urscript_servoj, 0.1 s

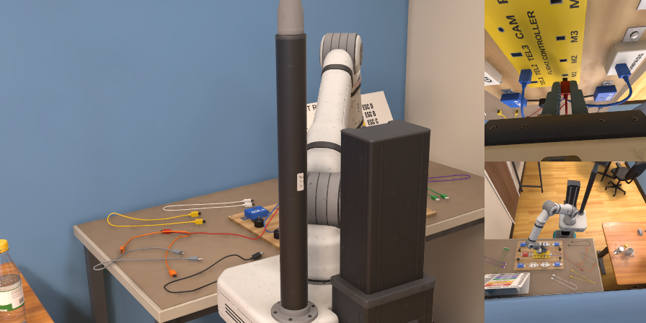R joints 43 45 98 24 66 -153, 462 -264 888, -5 55 -84, -100 -8 1, 14. Torso joints 514. Base. Camera -1044 737 1576, 85 -43 -29, -46 -89 -3
servoj([0.7524, 0.7767, 1.7021, 0.4146, 1.1520, -2.6630])
rq_move(223)
set_torso([0.514])
set_base([0.000, 0.000, 0.0000])

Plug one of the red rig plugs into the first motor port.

servoj([0.7532, 0.7911, 1.7006, 0.4166, 1.1416, -2.6689])
rq_move(255)
